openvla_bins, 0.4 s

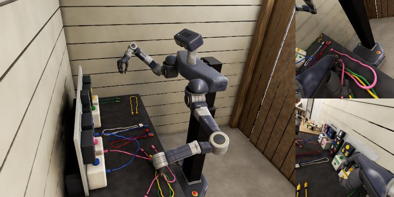R -200 -219 1708, -6 98 17, -59 10 -80, 24, tips 15 27 124, 24 66 125, 6 67 126, -10 40 66, -21 39 59. L 77 427 1219, -2 86 50, -6 50 -86, 23, tips 16 -22 106, 16 -75 107, 7 -44 69, -10 -41 61, -21 -40 56. Base. Camera 1014, 2 -86 -51

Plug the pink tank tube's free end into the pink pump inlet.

128 128 128 128 128 128 64 128 128 128 128 128 128 128 128 128 128 128 128 128 128 128 128 127 128 128 128 128 55 128 128 128 128 128 129 128 128 128 128 127 128 128 128 128 128 128 128
